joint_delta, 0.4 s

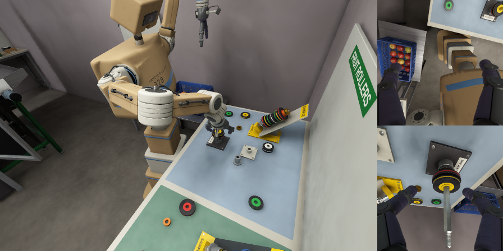R joints 102 36 -118 101 -39 17 -19, 409 -142 116, 1 50 -87, -100 4 1, 76, tips 0 -47 146, 0 46 147. L joints 165 17 -120 99 -84 69 -114, 282 201 448, 0 0 -100, 0 -100 0, 126, tips 0 75 146, 0 -74 147. Torso joints 586. Base. Camera 482 -773 704, -26 72 -65, 96 25 -11

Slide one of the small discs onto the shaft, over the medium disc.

R490562504377486511541503t500499500i500502500 B500500500
